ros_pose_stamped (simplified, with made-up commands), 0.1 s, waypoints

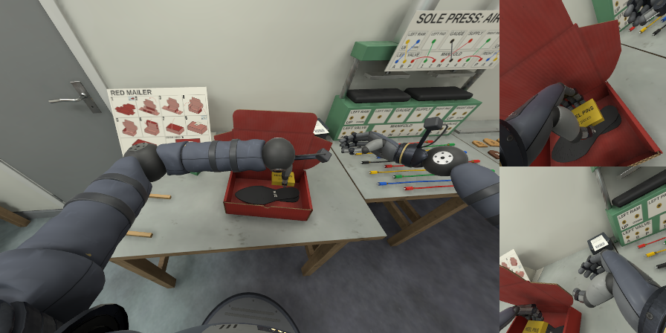R 596 -265 193, 14 90 -42, 99 -16 -3, 32, tips 15 24 124, 21 70 126, 4 70 126, -13 71 122, -27 73 109. L 511 -73 111, 0 -16 -99, -100 1 0, 43, tips 15 -16 124, 21 -74 125, 4 -74 125, -13 -75 122, -28 -74 109. Base. Head 6 46. Camera 131 8 544, 69 7 -72, 10 -99 0
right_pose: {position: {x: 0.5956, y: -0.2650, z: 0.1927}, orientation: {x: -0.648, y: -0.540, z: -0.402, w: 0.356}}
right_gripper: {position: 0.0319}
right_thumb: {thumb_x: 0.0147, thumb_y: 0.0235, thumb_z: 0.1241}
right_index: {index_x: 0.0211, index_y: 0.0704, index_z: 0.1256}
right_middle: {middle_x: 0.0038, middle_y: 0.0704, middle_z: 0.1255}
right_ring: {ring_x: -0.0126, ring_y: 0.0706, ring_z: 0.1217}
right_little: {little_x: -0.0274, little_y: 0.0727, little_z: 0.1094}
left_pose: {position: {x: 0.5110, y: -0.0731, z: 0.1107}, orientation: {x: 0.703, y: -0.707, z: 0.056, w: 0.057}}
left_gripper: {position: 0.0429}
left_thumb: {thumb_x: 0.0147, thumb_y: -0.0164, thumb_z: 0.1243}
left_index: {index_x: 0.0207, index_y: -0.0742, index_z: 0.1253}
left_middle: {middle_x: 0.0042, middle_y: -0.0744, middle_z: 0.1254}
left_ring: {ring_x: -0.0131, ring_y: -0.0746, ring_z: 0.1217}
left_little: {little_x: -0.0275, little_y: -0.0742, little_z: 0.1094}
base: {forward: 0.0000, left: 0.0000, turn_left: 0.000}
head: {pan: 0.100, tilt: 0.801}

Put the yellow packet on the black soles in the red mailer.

right_pose: {position: {x: 0.5955, y: -0.2651, z: 0.1927}, orientation: {x: -0.648, y: -0.540, z: -0.402, w: 0.356}}
right_gripper: {position: 0.0315}
right_thumb: {thumb_x: 0.0148, thumb_y: 0.0234, thumb_z: 0.1241}
right_middle: {middle_x: 0.0038, middle_y: 0.0696, middle_z: 0.1255}
right_ring: {ring_x: -0.0126, ring_y: 0.0707, ring_z: 0.1217}
right_little: {little_x: -0.0274, little_y: 0.0729, little_z: 0.1094}
left_pose: {position: {x: 0.5110, y: -0.0723, z: 0.0890}, orientation: {x: 0.703, y: -0.707, z: 0.057, w: 0.057}}
left_gripper: {position: 0.0287}
left_thumb: {thumb_x: 0.0154, thumb_y: -0.0365, thumb_z: 0.1203}
left_index: {index_x: 0.0205, index_y: -0.0640, index_z: 0.1234}
left_middle: {middle_x: 0.0047, middle_y: -0.0681, middle_z: 0.1233}
left_ring: {ring_x: -0.0126, ring_y: -0.0723, ring_z: 0.1213}
left_little: {little_x: -0.0271, little_y: -0.0733, little_z: 0.1093}
base: {forward: 0.0000, left: 0.0000, turn_left: -0.001}
head: {pan: 0.097, tilt: 0.802}
